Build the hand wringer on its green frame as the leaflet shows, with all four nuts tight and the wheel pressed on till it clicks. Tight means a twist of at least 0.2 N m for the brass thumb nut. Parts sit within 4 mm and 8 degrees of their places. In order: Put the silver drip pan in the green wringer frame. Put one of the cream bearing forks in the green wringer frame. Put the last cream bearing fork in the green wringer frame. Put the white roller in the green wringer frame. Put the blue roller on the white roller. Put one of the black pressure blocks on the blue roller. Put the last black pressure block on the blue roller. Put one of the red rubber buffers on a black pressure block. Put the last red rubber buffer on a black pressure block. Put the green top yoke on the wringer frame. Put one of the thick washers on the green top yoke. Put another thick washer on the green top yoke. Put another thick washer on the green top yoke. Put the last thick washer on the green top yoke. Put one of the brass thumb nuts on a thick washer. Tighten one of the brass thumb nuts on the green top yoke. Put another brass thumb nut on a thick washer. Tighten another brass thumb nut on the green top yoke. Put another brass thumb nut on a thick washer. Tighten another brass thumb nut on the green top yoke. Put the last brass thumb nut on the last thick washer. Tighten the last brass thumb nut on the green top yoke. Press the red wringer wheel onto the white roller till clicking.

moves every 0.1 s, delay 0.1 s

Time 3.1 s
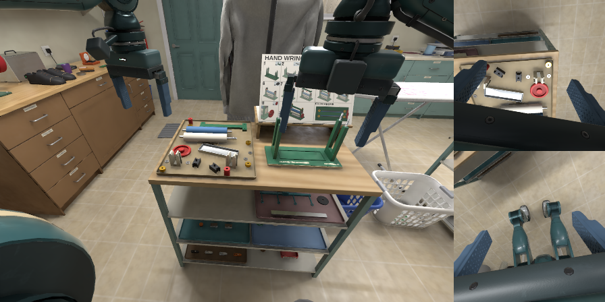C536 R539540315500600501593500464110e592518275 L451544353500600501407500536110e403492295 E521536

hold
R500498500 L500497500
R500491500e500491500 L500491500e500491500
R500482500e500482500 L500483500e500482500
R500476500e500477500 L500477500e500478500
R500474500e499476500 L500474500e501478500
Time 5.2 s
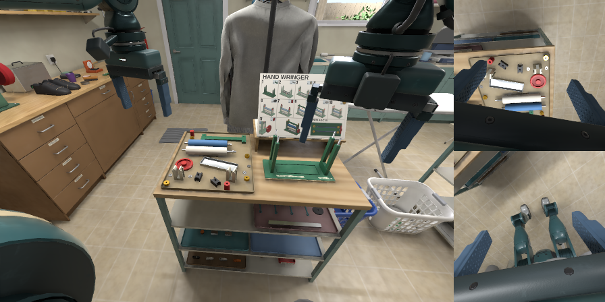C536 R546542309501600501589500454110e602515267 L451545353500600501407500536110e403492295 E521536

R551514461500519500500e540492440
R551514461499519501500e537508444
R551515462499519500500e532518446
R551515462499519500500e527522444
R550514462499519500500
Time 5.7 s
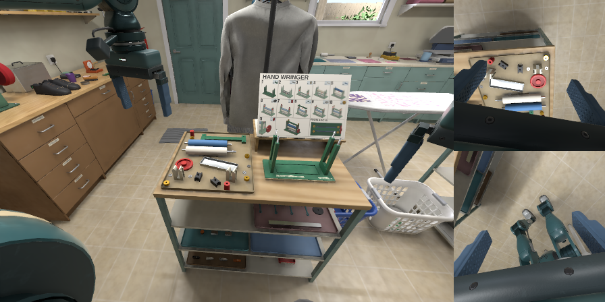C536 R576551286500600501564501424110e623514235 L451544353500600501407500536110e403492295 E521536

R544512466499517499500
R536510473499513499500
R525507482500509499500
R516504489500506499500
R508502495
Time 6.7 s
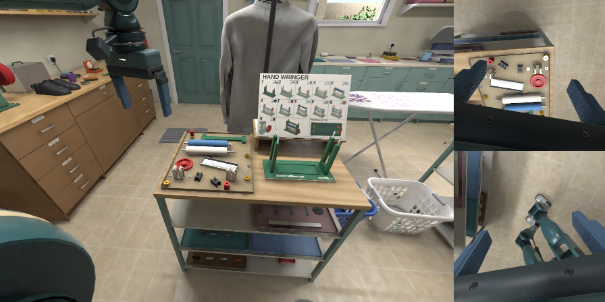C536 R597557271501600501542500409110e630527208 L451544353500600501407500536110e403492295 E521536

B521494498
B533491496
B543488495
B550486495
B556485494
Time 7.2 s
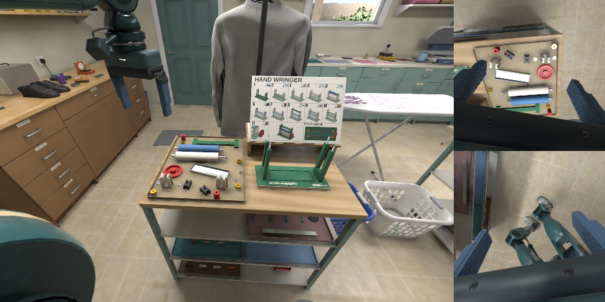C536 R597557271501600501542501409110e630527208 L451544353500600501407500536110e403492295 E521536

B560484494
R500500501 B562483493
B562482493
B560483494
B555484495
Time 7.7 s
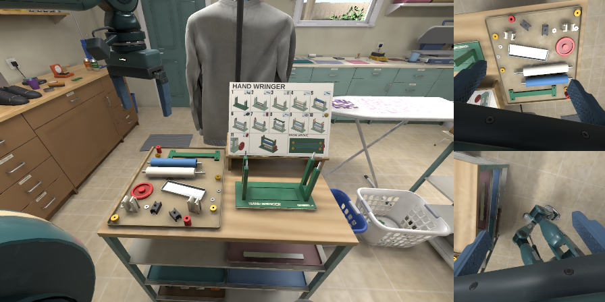C536 R596557271501600501542500409110e628527206 L451544353500600501407500536110e400492292 E521536

B548486495
B541489495
B532492496
B521494498
B510497499
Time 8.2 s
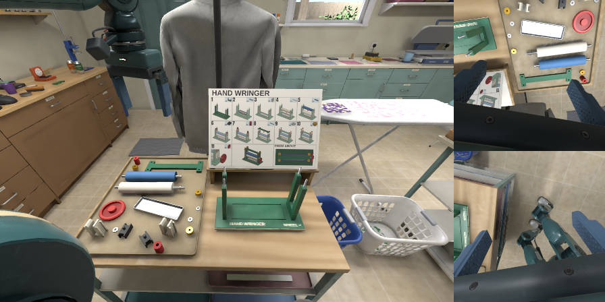C536 R596557271500600501542500409110e629527207 L451545353500600500407500536110e402492293 E521536

R499499498500500500500
hold
hold
hold
hold
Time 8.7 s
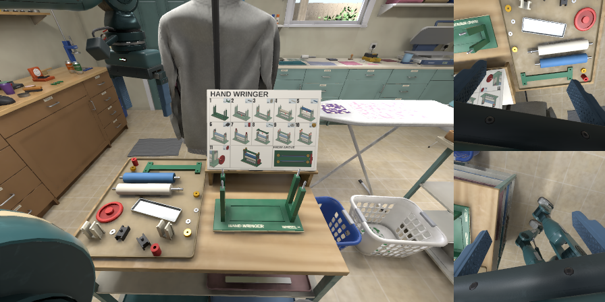C536 R597557271500600500542500409110e630527209 L451544353500600501407500536110e403492295 E521536

L498501500
L492503501500501501500
L483507501501502502500
L473512501501504502500
L464518501501505503500
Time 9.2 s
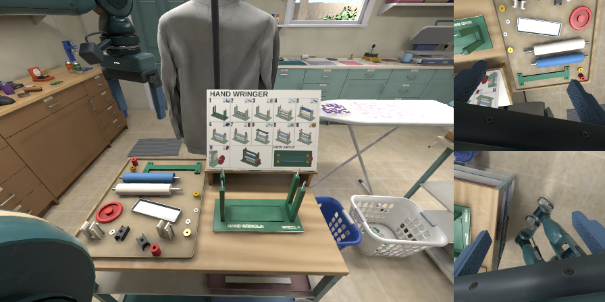C536 R596557271500600500542500409110e630527208 L447546353499600501407498538110e401494294 E521536

L458524500501507504500e477518489
L455531498501510505500
L456538495500513505500
L460545493498516504500
L465548491496518504500
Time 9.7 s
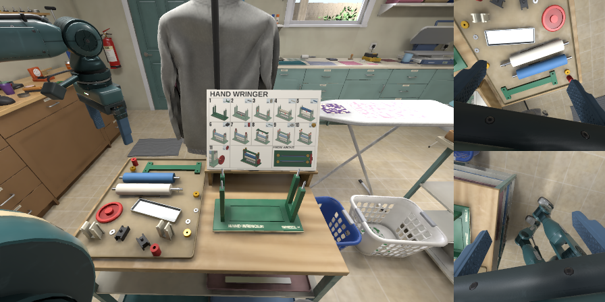C536 R597557271500600500542500409110e630527209 L422563352492600503417491555110e387507288 E521536

L471548489495520504500
L480549489494522503500e484551495
L493550490494524502500e489556499
L505549492494526501500
L516545495494528502500e504552510
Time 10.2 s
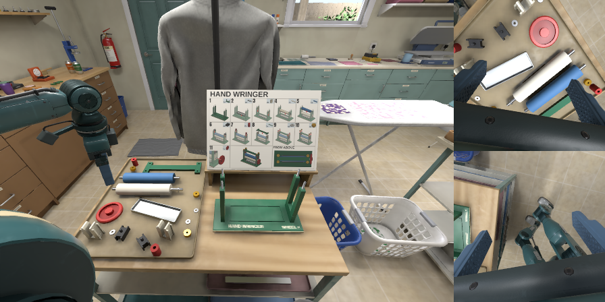C536 R597557271500600501542500409110e630527209 L411588347487599498443494582110e377534286 E521536

L524541498495529502500e510553514
L532533502497529501500e515547516
L535526502498528502500e518538517
L536520503499526502500e519531517
L534514504500523502500e519525516
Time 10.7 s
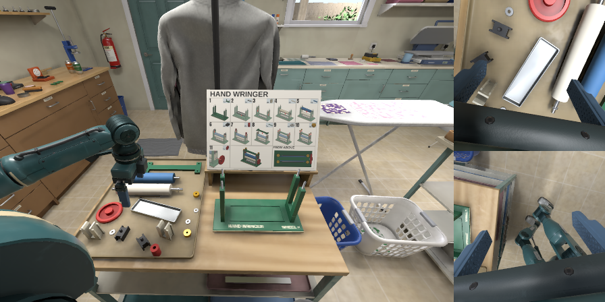C536 R596557271501600500542500409110e630527209 L427610347482598499499501600110e383559293 E521536

L530509504501520502500e517519514
L524505503501516502500
L517503502501510501500
L509502501501505500500
L504501500
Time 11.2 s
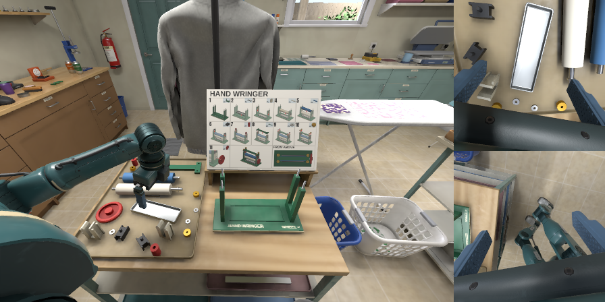C536 R596557271500600500542500409110e630527209 L440613348480598505527500596110e392568300 E521536

hold
L500500500500500500500
hold
L499502501500500500464
L497508501
L495516501
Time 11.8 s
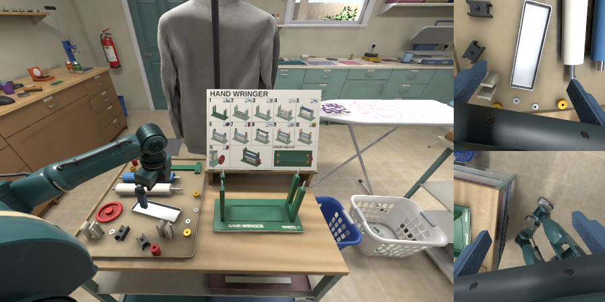C536 R596557271500600500542500409110e630527209 L441614348480598506529500596109e392569300 E521536

L495520501500499500500
L495520501
L495520501
L494520501
L495521501500499500500
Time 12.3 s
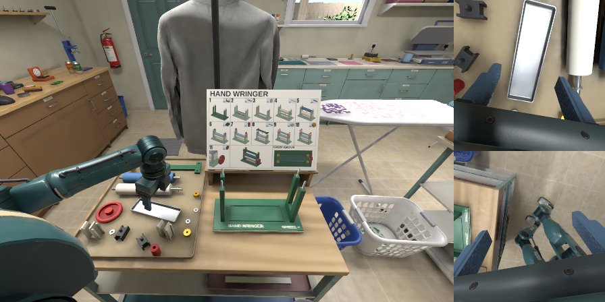C536 R596557271500600500542500409110e630527209 L438624349480598506528500596074e391570298 E521536

L495520502
L495521501
L495520501
L495519501
L497517501
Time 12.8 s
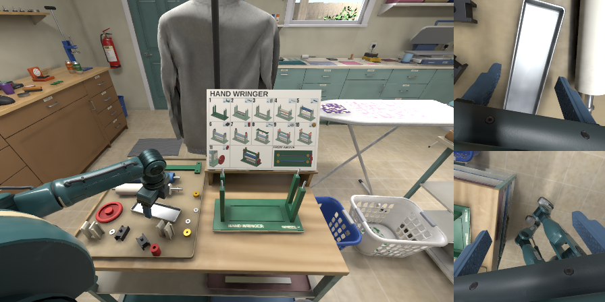C536 R596557271500600500542500409110e630527209 L435634350480598505527500596074e391573296 E521536

L499510501
hold
hold
L500500500500500500460
L499500500500500500460
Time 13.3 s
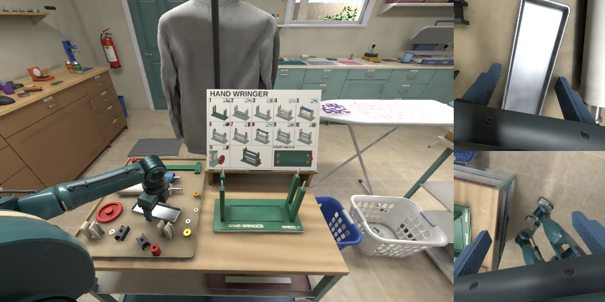C536 R596557271500600500542500409110e630527209 L434640350480598506528500596074e392574296 E521536

L499500500500500500460
L500500500500500500460
L500500500500500500460
L500500500500500500490
L500500500500500500490
L500500500500500500490
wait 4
L500487500
L502474500
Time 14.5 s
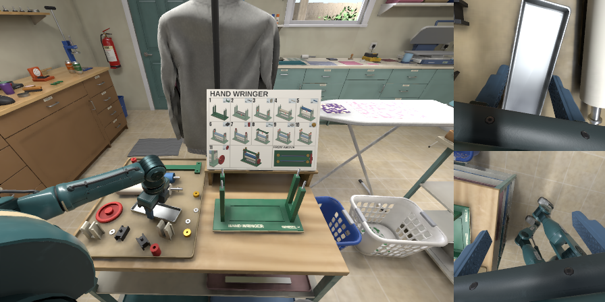C536 R596557271500600500542500409110e630527209 L434640350480598506528500596055e392574296 E521536

L509464500500499500500
L516458499500498500500
L523451499500498500500
L529448499500498500500e515491522
L531447499500498500500e517480528
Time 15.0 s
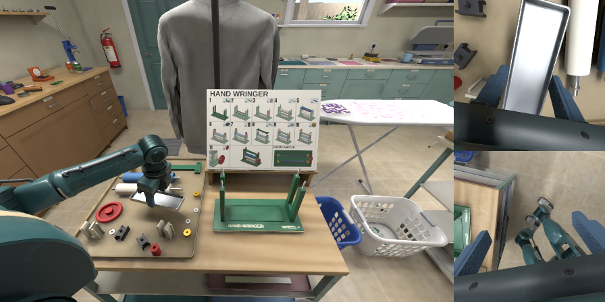C536 R596557271501600500542500409110e630527209 L441620350480598506525500597055e393571300 E521536

L530447499500497500500e517474529
L530449499e520471529
L530452499499498500500e520466527
L537459499500497500500e527462528
L547467499500496500500e535465528
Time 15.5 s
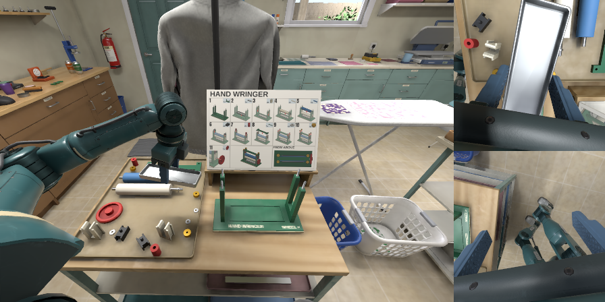C536 R596557271501600500542500409110e630527209 L458592349480598504521500598055e403557315 E521536

L555480498500495500500e542470526
L560492498500495500500e547470523
Re500501500 L561498498500495499500e550468518
L562499498500495499500e553468513
L562500498501495499500e556471508
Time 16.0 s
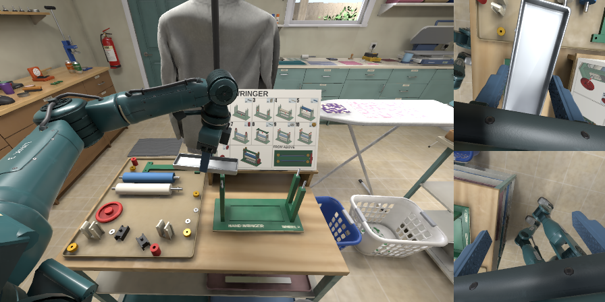C536 R596557271501600500542500409110e630527209 L488582348479598502512501599055e427539328 E521536

L562501498501496499500e558485504
L559505498500496499500e556498500
L555513498500496499500
L537528499500497499500
L516543499
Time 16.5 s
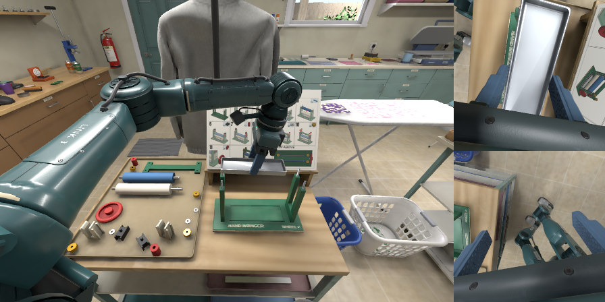C536 R596557271500600500542500409110e630527209 L520585347479598500503500600055e459532330 E521536

L502551500
L499552500
L500552500e504524499
L501551500e505526497
L500548500e505528496
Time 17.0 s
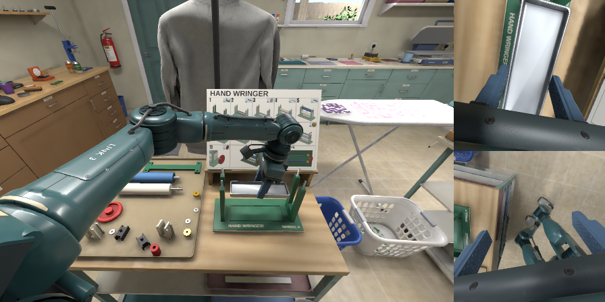C536 R597556271500600500542500409110e630527209 L524611346479598500502500600055e463545329 E521536

L500544499
L500534500
L500522500
L500511500
hold
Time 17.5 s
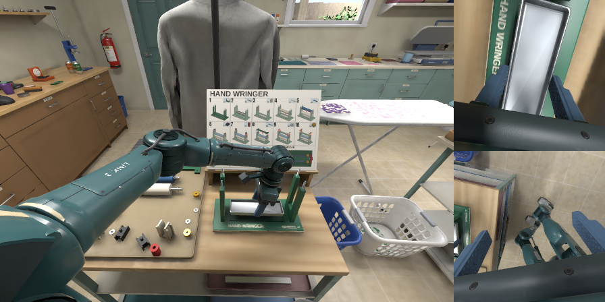C536 R596557271500600500542500409110e630527209 L524632347479598500502500600055e466558327 E521536

hold
hold
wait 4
L501504499500499500500
L502509499
L502511499500499500500
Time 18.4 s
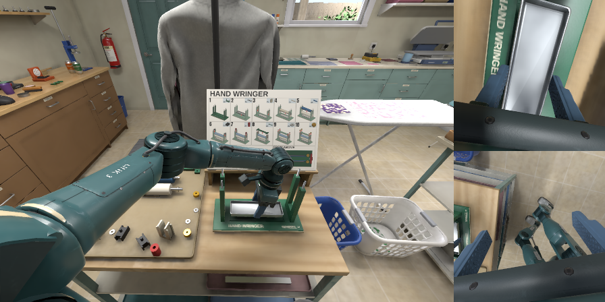C536 R596557271500600500542500409110e630527209 L524633347479598500502500600055e466558327 E521536

L501510500
L500506500
hold
hold
hold
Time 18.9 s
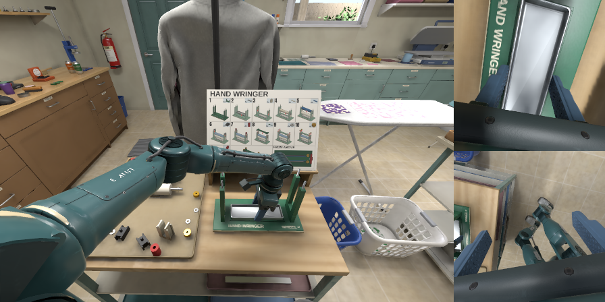C536 R596557271501600500542500409110e630527209 L525637346479598500500500600055e468561326 E521536

L500502500499500500514
L500502500499500500513
hold
hold
L500499500
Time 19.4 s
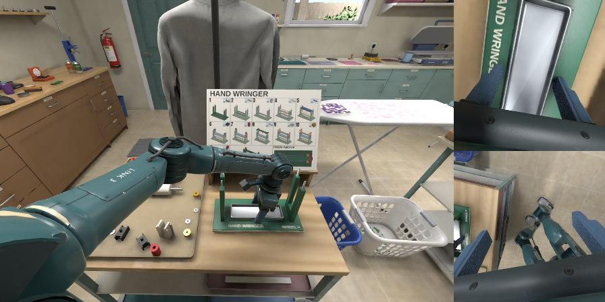C536 R596557271500600500542500409110e630527209 L525638346479598499500501600068e468561326 E521536

hold
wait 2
L500489500
L500476500
L500461500
L499450500e492473507
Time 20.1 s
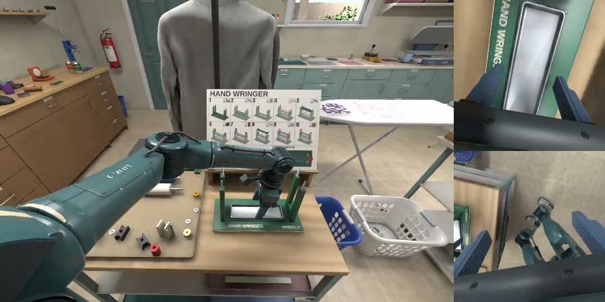C536 R596557271500600500542500409110e630527209 L525631346479598499500501600068e467559326 E521536

L500443500e492469506
L500440500e496468505
L500439500
L497440499500501501500
L487448496500502504500
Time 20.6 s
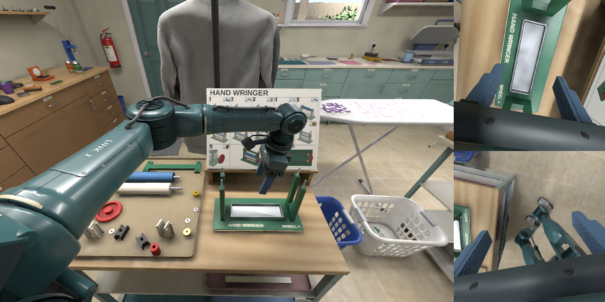C536 R597556271500600500542500409110e630527209 L525597346480598500501501600068e463542329 E521536

L473460491500503507474e484465500
L457478486501505511500e475459499
L444492482501507514500e471458496
L438500480501507516500e470465494
L438503480501507516500e472471492
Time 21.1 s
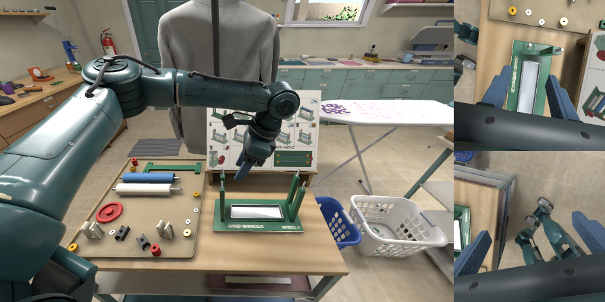C536 R596557271500600500542500409110e630527209 L504584339463593505510499599043e452523329 E521536

L441512480501507515500e475483494
L444521481502507514500e478498498
L447529483502507514500e481508501
L450534484502506513500e487513502
L456539486502505511500
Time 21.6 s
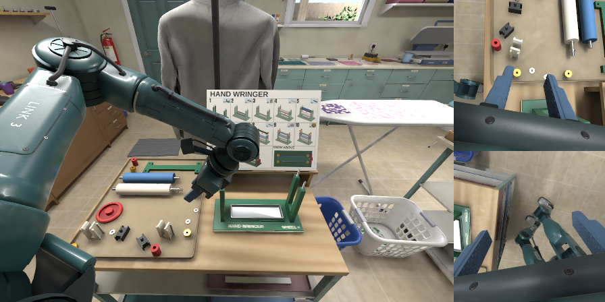C536 R597557271500600500542500409110e630527209 L473594329441579515524500597042e439517327 E521536

L464543488502505509500e494528507
L477546492501503506500
L488546495501502503500
L495537498
L497524499
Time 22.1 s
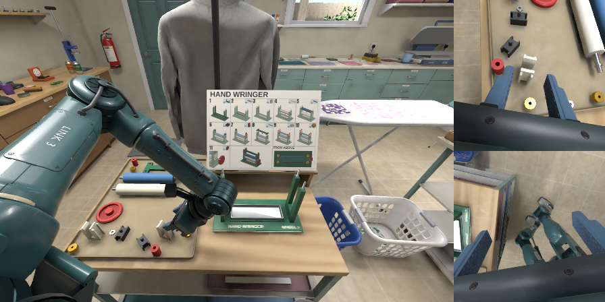C536 R597557271501600500542500409110e630527208 L459616325433571521530500596042e438532330 E521536

L498512499500500500500
hold
hold
hold
L496507503
L491515506
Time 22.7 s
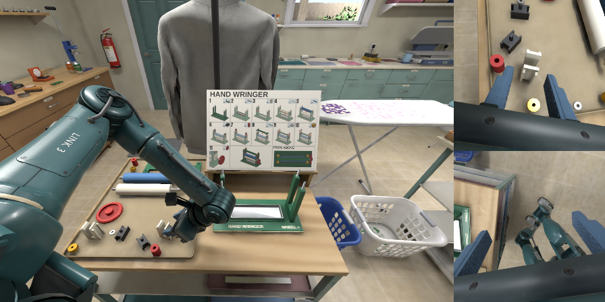C536 R596557271500600500542500409110e630527208 L458622325433571521530500595042e439536330 E521536

L488517506e489514499
Re500501500 L487516505e484516498
L487514504e485512498
L489511503e487512497
L494506502
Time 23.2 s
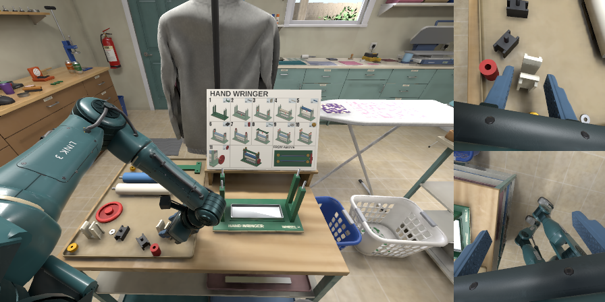C536 R597556271500600500542500409110e630527209 L452630327432571521530500595042e434542330 E521536

hold
L500501500
L501500500500500500460
L500500500500500500460
L500500500500500500460
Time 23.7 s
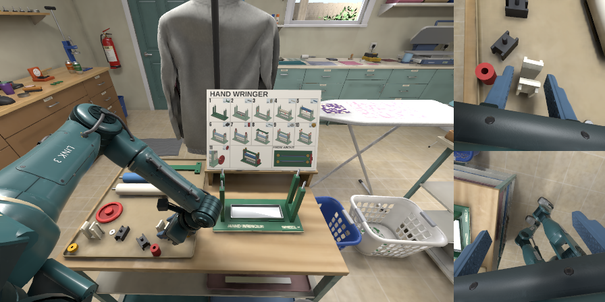C536 R596557271500600500542500409110e630527209 L450632328432571521530500595042e431545329 E521536

L500500500500500500466
hold
hold
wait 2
L500487500
L501472500
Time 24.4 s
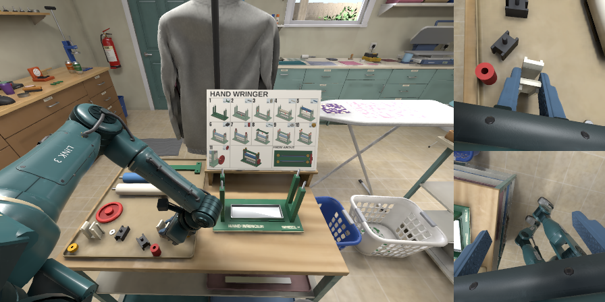C536 R596557271500600500542500409110e630527209 L450632328432571521530500595023e432545329 E521536

L504460501500502500500
L508453502500503500500
L516447504500506500500
L525445506500509501500e510466498
L536448508500513501500e524462499
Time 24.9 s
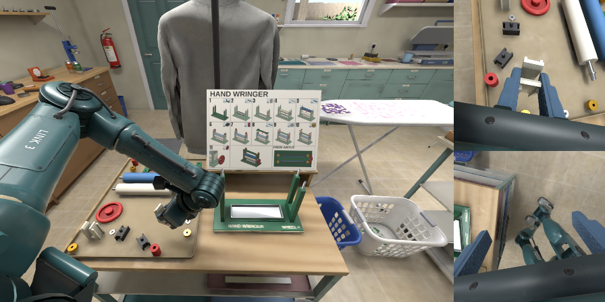C536 R597557271500600500542500409110e630527209 L454610329435571525535500594023e427532328 E521536

L544453509500516501500e534459497
L548456510500517500500e537456492
L549457510500517500500e534459488
L552460510500518500500e532470489
L556468511500520500500e535472486
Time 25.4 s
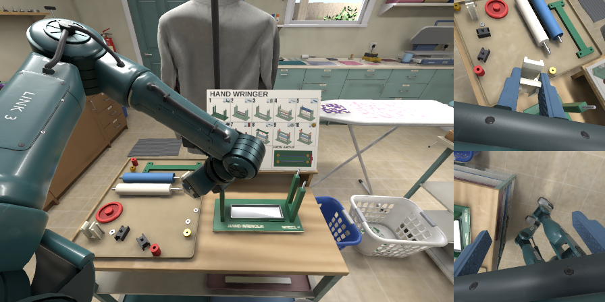C536 R596557271501600500542500409110e630527209 L478583334444571543561500580023e444510324 E521536

L561481512500522500500e539480487
L566492512500524500500e539494491
L568498513500525499500e537504495
L568501513500524499500e534507495
L568501512500524499500e532512497
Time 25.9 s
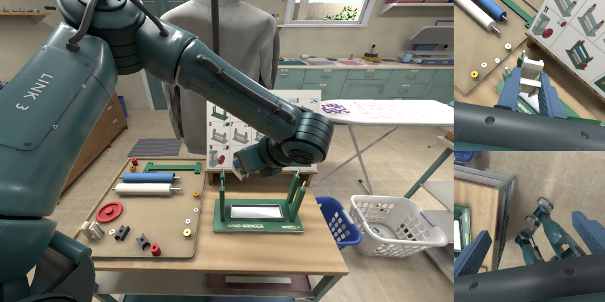C536 R596557271501600500542500409110e630527209 L512574340466571562588501548023e464502319 E521536

L568502511500525499500e529516498
L565505511500524499500
L558508510501522499500
L543512507501516499500
L526515504500509499500
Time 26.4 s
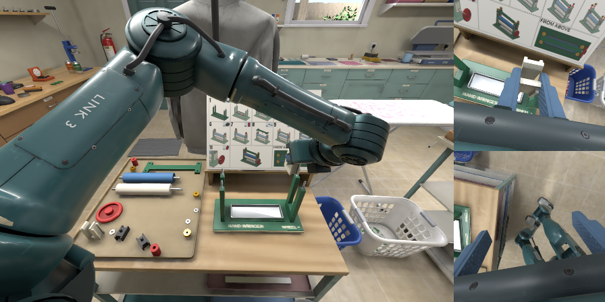C536 R596557271501600500542500409110e630527209 L548575345495571570600501506023e480510317 E521536

L512511502500504499500
hold
hold
hold
hold
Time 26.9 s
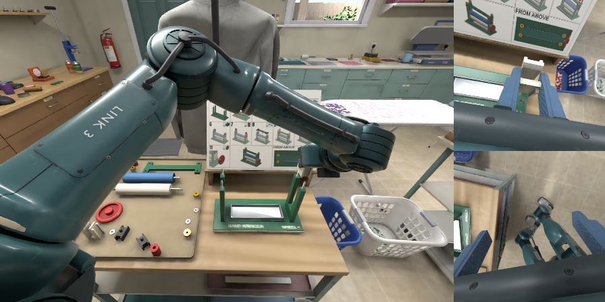C536 R596557271500600500542500409110e630527209 L555579346502571571600500498023e484514316 E521536

hold
L500501501
hold
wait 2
L500509499
L501518499501499500500
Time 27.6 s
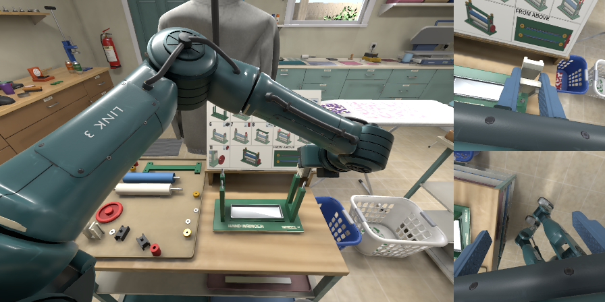C536 R596557271500600500542500409110e630527209 L555579347502571570600500498023e484514316 E521536

L501521500
L500518500
L500514500
L500511499e504503499
L500506500
